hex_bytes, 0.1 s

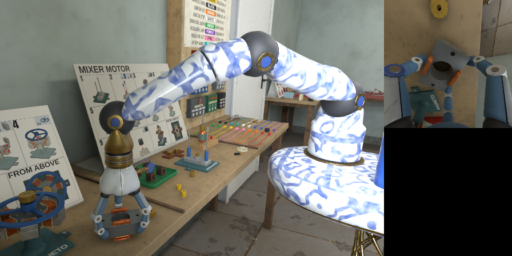R -154 379 569, -1 100 0, 33 1 -94, 80, tips 0 -55 147, 40 23 147, -37 22 147. Base. Camera 412, 1 25 97, 100 -3 0

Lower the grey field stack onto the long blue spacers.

8008008008008008009978008B27E773B78B7C78787B97C8800800800
